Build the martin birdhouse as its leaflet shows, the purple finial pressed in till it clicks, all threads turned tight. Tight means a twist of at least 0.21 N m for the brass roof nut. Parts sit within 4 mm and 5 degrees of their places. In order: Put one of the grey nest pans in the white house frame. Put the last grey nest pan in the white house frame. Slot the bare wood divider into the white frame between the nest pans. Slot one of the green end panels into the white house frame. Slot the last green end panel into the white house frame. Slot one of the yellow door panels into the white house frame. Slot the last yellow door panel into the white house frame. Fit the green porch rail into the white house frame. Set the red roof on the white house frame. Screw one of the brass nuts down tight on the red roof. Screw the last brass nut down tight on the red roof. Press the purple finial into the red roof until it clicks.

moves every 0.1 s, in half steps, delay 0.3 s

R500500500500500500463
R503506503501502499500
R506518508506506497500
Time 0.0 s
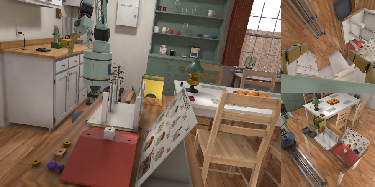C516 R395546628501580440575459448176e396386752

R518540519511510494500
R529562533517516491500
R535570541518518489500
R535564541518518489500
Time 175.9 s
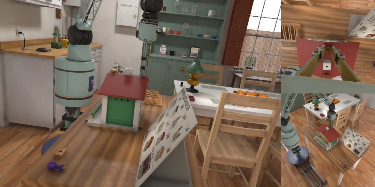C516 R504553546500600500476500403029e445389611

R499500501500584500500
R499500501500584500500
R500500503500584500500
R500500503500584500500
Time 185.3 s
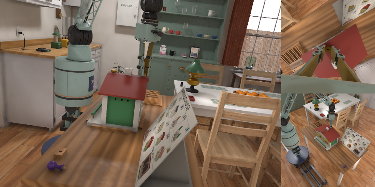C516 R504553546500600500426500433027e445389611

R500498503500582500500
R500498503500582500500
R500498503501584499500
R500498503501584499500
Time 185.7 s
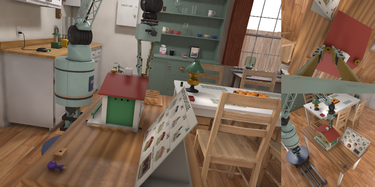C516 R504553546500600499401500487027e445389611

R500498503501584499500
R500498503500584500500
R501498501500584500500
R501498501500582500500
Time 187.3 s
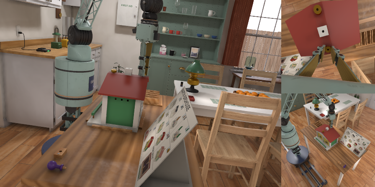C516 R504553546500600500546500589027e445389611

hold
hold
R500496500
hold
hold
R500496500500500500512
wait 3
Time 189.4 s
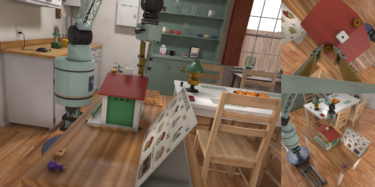C516 R504553547499600500439500579039e445389611

R499500499500418500500
R500500500500416500500
R500500500501416501500
R500500500501418501500
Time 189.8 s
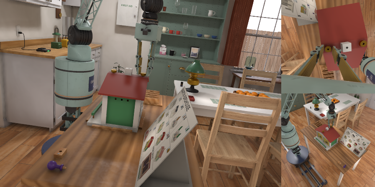C516 R504553547500600500405500531039e445389611

R500500500500418500500
R500500500500416500500
R499500501500416500500
R500500500500416500500
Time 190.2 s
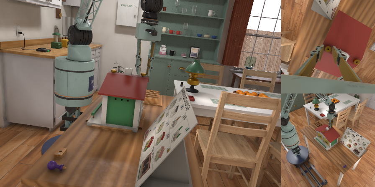C516 R504553547499600500404499471039e445389611

R500500500500418500500
R500500500500418500500
R500500500501418501500
R499500499501418501500
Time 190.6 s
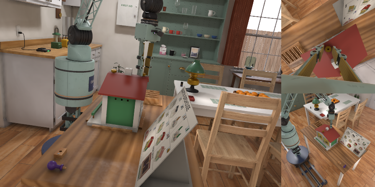C516 R504553547500600500438500421039e445389611

R500500500500416500500
R500500500501416499500
R500500500500418500500
R500500497500418500500
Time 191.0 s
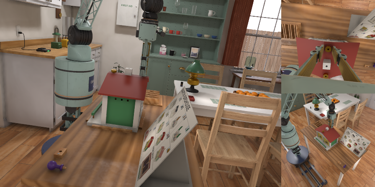C516 R504553546499600500493500400039e445389611

R500500500500416500500
R500500500500416500500
R500500500500418500500
R500500500500418500500
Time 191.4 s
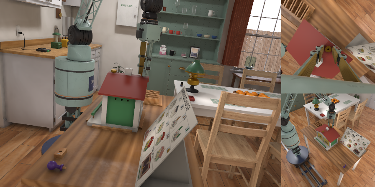C516 R504553546500600500551500414039e445389611

R500500500500416500500
R500500500500416500500
R500500500500416500500
R500500500500418500500
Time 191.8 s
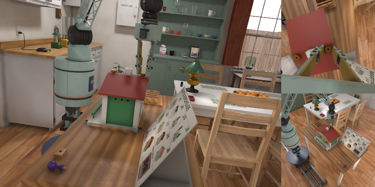C516 R504553546500600500591500458039e445389611

R500500500500426500500
R500500500500454500500
hold
hold
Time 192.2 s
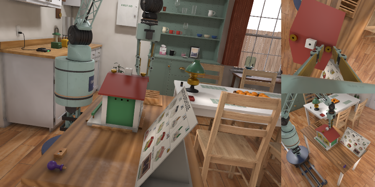C516 R504553546500600500599500517039e445389611

R500500500500500500482
hold
hold
hold
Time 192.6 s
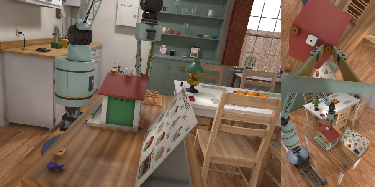C516 R504553546500600500595500530039e445389611

hold
hold
R500500500500508500493
R500500500500538500504
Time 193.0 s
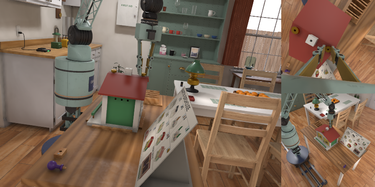C516 R504553546500600500595500530027e445389611

R500500500500566500500
R500500500500582500500
R500500500500584500500
R500500500500582500500
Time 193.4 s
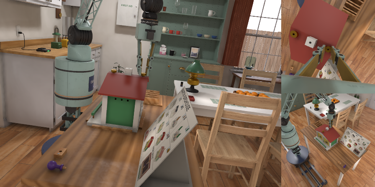C516 R504553546500600500599500513027e445389611

R500500500500582500500
R499500501500584500500
R499500501500584500500
R499498501500584500500
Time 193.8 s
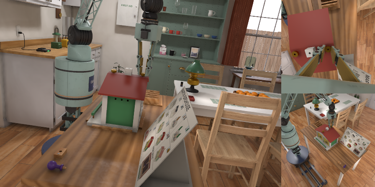C516 R504553546500600500589500455027e445389611

R499498501500582500500
R499498501500582500500
R499498501500584500500
R499498501500584500500
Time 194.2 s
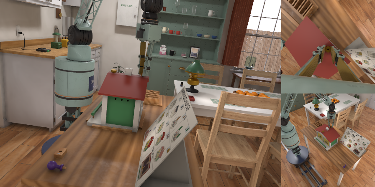C516 R504553546500600500548500412027e445389611

R499498501500582500500
R499498501500582500500
R499498501500584500500
R499498501500584500500
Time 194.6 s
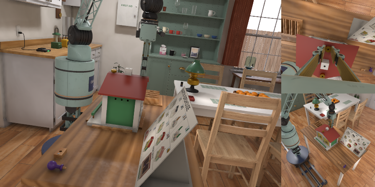C516 R504553546500600500489500401027e445389611

R499498501500584500500
R499498501500584500500
R500498503499582501500
R500498503499582501500
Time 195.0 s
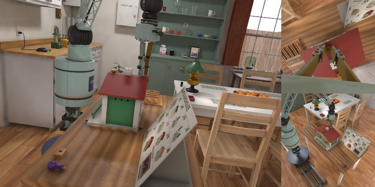C516 R504553546500600500435500424027e445389611

R500498503500584500500
R499498501501584499500
R499498501500582500500
R500498503500582500500
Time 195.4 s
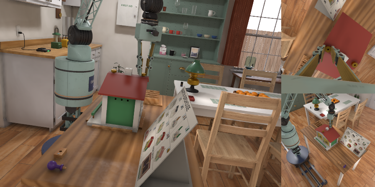C516 R504553546500600499403499475027e445389611

R500498503500582500500
R501498501501584499500
R501498501501584499500
R500498500501582499500
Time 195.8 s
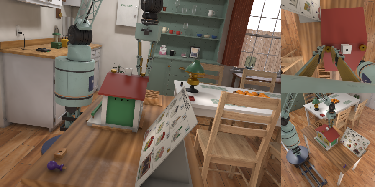C516 R504553546499600499406500534027e445389611

R501498501500582500500
R501498501500582500500
R501498501500584500500
R500498500500584500500
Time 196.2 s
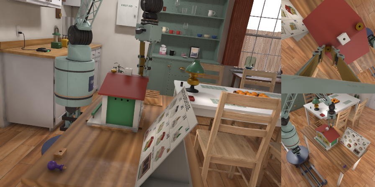C516 R504553546500600500442500581027e445389611

R500498500499582499500
R500498500499582499500
R500498500500582500500
R500498500500560500500
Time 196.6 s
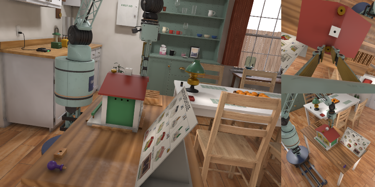C516 R504553546499600500499500600027e445389610

hold
R500498500500506500500
hold
R500498500500500500500
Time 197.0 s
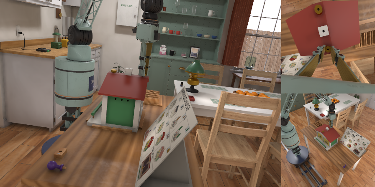C516 R504553546500600500546500589027e445389610

R500498500500498500512
hold
R500498500500500500500
hold
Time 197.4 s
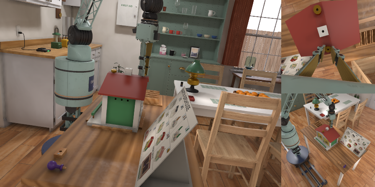C516 R504553546500600500546500589027e445389610

hold
R500500500500476500500
R500500500500444500500
R501500501500422500500
